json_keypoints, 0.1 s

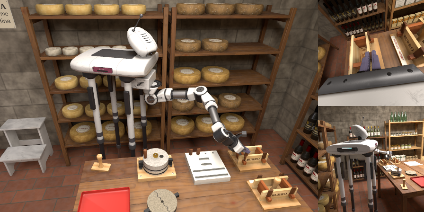R 888 -310 137, 77 29 -58, 35 -94 0, 7. Base. Camera 579 -1317 951, -19 85 -50, 97 22 1
{"arm": {"points": [796.3, -345.0, 206.3, 883.4, -297.9, 137.3, 892.8, -322.9, 137.2]}, "base": [0.0, 0.0, 0.000]}

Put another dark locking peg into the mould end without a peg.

{"arm": {"points": [795.0, -343.2, 205.3, 883.3, -299.2, 136.3, 890.3, -317.9, 136.2]}, "base": [-0.1, -0.1, 0.000]}
